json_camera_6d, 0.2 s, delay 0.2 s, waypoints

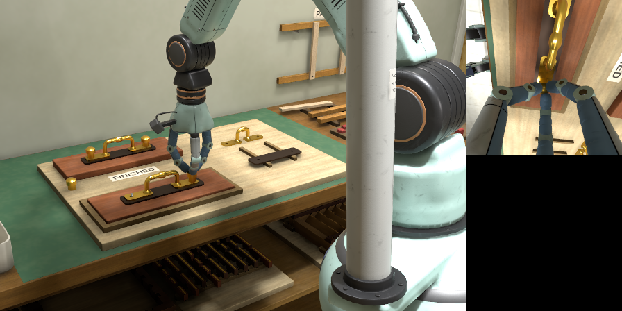R -89 25 1195, -2 92 40, -23 -39 89, 9, tips 0 -12 144, 12 5 145, -10 9 146. Base. Camera 575, 2 -92 -40
{"arm": {"position": [-0.089, 0.025, 1.195], "rotation": [-0.972, 0.075, -0.223, -0.234, -0.393, 0.889], "gripper": 0.009, "thumb": [0.000, -0.012, 0.144], "index": [0.012, 0.005, 0.145], "middle": [-0.010, 0.009, 0.146]}, "base": [0.000, 0.000, 0.000]}

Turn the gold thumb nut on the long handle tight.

{"arm": {"position": [-0.089, 0.027, 1.195], "rotation": [-0.998, -0.041, 0.039, 0.051, -0.390, 0.920], "gripper": 0.000, "thumb": [0.000, -0.011, 0.144], "index": [0.008, 0.005, 0.144], "middle": [-0.006, 0.003, 0.143]}, "base": [0.000, 0.000, 0.000]}
